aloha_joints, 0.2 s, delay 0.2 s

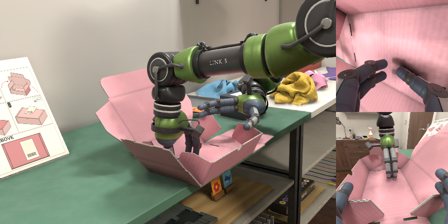R joints 8 14 42 64 -108 -40, 472 -47 908, 32 94 -13, 95 -30 10, 126, tips 0 -75 143, 12 78 142, -12 79 142. L joints -9 10 71 -6 -77 -91, 515 86 845, -5 -56 -83, 20 81 -56, 14, tips 0 16 144, 12 -16 146, -12 -16 146. Torso joints 778. Base. Camera 112 851 1189, 49 -83 -26, -87 -49 -6
[-0.150, 0.182, 1.237, -0.104, -1.344, -1.590, 0.11, 0.000, 0.016, 0.144, 0.012, -0.016, 0.146, -0.012, -0.016, 0.146, 0.144, 0.251, 0.729, 1.118, -1.893, -0.703, 1.00, 0.000, -0.075, 0.143, 0.012, 0.078, 0.142, -0.012, 0.079, 0.142, 0.778, 0.000, 0.000, 0.000]

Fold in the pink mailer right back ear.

[-0.146, 0.179, 1.264, -0.103, -1.370, -1.598, 0.39, 0.000, 0.050, 0.149, 0.012, -0.017, 0.147, -0.012, -0.017, 0.147, 0.152, 0.273, 0.621, 1.187, -1.854, -0.798, 0.58, 0.000, -0.042, 0.149, 0.012, 0.049, 0.149, -0.012, 0.047, 0.150, 0.777, 0.000, 0.000, 0.000]
